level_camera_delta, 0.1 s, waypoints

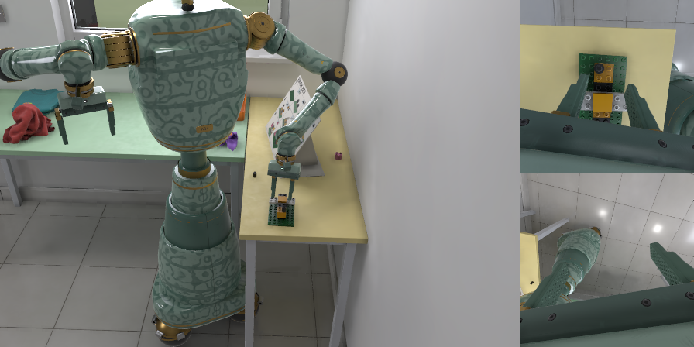R -432 706 1188, 1 100 0, -91 0 -42, 110. L 103 1129 1501, -7 95 -30, -97 0 22, 50. Base. Camera 1233, 1 57 82, 100 -2 0

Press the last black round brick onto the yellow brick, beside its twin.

R499500500500500501500 L466498593512556494500 B500500500
